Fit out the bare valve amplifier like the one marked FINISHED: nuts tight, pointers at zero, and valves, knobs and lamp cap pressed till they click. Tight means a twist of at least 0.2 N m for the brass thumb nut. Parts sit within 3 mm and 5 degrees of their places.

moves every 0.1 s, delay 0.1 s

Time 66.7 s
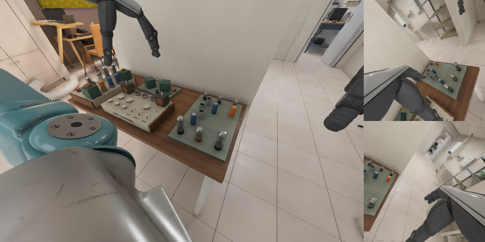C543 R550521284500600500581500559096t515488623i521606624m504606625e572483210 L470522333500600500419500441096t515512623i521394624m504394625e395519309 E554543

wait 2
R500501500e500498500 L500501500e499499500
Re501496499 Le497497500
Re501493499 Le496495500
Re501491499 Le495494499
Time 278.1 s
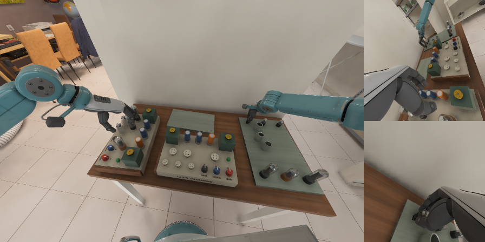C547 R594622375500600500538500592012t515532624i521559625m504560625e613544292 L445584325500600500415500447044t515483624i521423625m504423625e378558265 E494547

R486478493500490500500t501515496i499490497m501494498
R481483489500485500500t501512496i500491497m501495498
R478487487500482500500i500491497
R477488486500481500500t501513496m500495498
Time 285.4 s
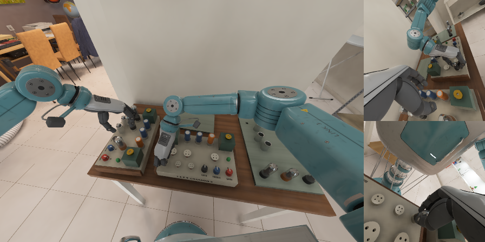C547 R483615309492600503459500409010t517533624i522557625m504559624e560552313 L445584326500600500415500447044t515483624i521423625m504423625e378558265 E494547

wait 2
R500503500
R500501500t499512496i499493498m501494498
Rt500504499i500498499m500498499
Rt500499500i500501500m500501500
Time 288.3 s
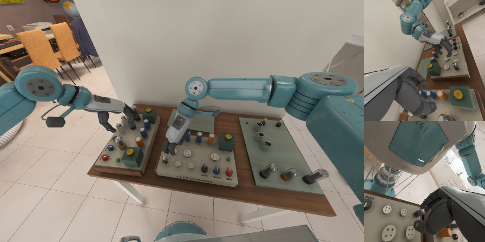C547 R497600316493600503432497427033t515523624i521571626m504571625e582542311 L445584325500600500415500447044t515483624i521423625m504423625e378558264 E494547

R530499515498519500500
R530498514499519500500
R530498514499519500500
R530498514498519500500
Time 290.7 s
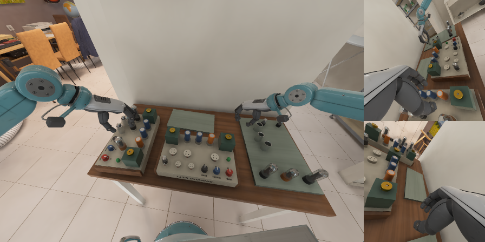C547 R571604352498600501432498574033t515523624i521571626m504571625e626539275 L445584326500600500415500447044t515483624i521423625m504423625e378558265 E494547

R530508515499519500500
R530508514499519499500
R529508514500519499500
R529508514500519499500
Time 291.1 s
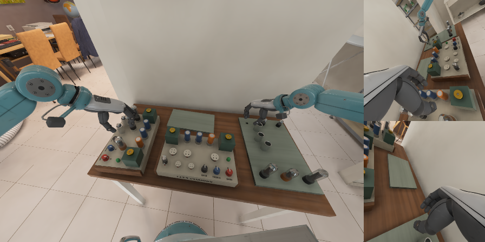C547 R584608358498600500455499589033t515523624i521571626m504571625e626540274 L445585326500600500415500447044t515483624i521423625m504423625e378558265 E494547

R530508514500519499500
R530508515500519499500
R530508515500519499500e496499507
R530508514500519499500
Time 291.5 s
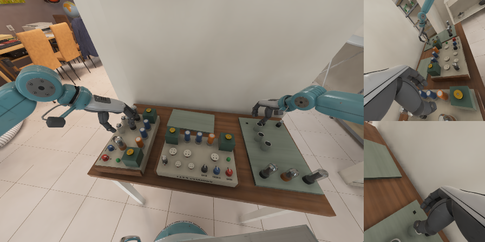C547 R596611364499600500482500598033t515523624i521571626m504571625e625541275 L445585326500600500415500447044t515483624i521423625m504423625e378558265 E494547

R529507514500519499500
R529508513500518499500
R526508513500517499500
R520506510500513499500
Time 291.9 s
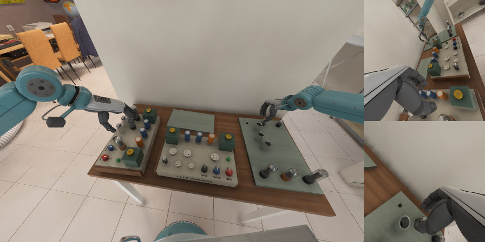C547 R610615370500600500512500599033t515523624i521571626m504571625e622542280 L445585326500600500415500447044t515483624i521423625m504423625e378558265 E494547

R513504507500509499500
hold
R502500501
hold
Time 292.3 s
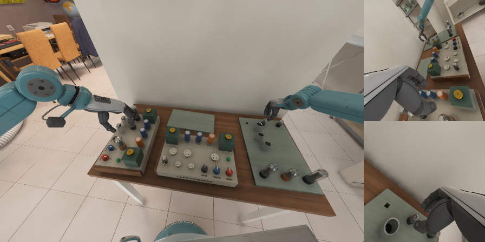C547 R615617373500600499523501597033t515523624i521571626m504571625e621543282 L445585326500600500415500447044t515483624i521423625m504423625e378558265 E494547

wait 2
R500503500
R500507500
R499513500
R499517500501500500500t500503500i500496500m500497500
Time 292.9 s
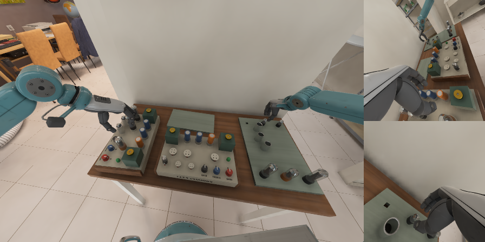C547 R615618373500600500523500597033t515523624i521571626m504571625e621543282 L445585326500600500415500447044t515483624i521423625m504423625e378558265 E494547

R500518500t500505500i500494500m500495500
R501517499t500505500i500494500
R500512500t500505500i500494500m500495500
R499508500t500504500i500494500m500495500e497499505
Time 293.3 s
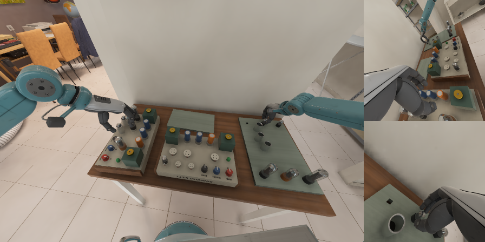C547 R615625373500600500523499597025t515527624i521566626m504567625e620546284 L445585326500600500415500447044t515483624i521423625m504423625e378558265 E494547

Rt500504500i500494500m500495500e498497504
Rt500504500i500493499m500495500
Rt500499500i500498499m500495500
R501500500m500495500
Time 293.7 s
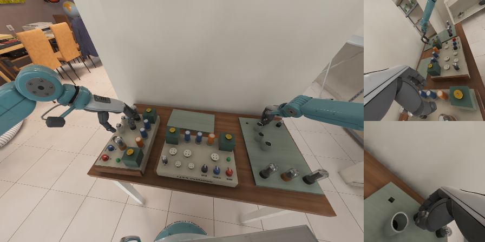C547 R615627373500600500523499597016t515530625i521561626m504561625e619545285 L445584325500600500415500447044t515483624i521423625m504423625e378558265 E494547

Rt500505499i500496499m500500499
R500499500t501513497i500492498m500499499
R500494500t501517495i500490497m500498498
R499486499500499500500t501514496
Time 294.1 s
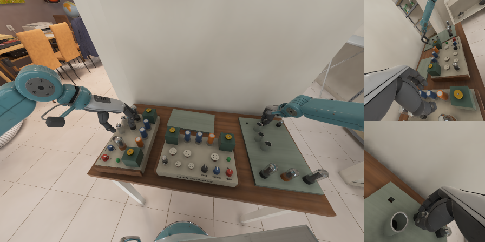C547 R615627373500600500523500597014t515530625i521559625m504560625e619545285 L445584325500600500415500447044t515483624i521423625m504423625e378558265 E494547

R494474497500496500500t501513496m500495498
R489465494500492500500i499491497
R483463491499487500500t502514496i499490497
R478467488499484500500t502516495i499489496m501494497
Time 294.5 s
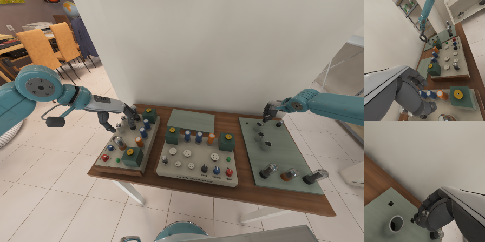C547 R613617372501600501517499598012t515532624i522558625m504560625e622542281 L445584325500600500415500447044t515483624i521423625m504423625e378558265 E494547

R474477486500481501500t502517494i499488495m501493497
R473485486500480501500
R474491486499480500500
R474493486499481500500i498489496
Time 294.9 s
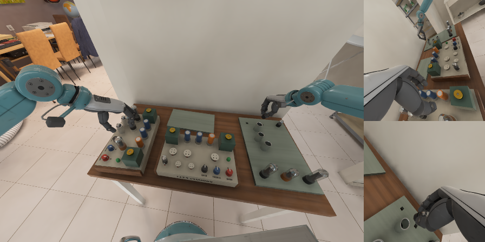C547 R603606366500600501491499600011t515532624i522557625m504560625e626539275 L445584326500600500415500447044t515483624i521423625m504423625e378558265 E494547

R473492486500481500500
R473492486500480501500
R474492486499480501500
R474493486499480500500
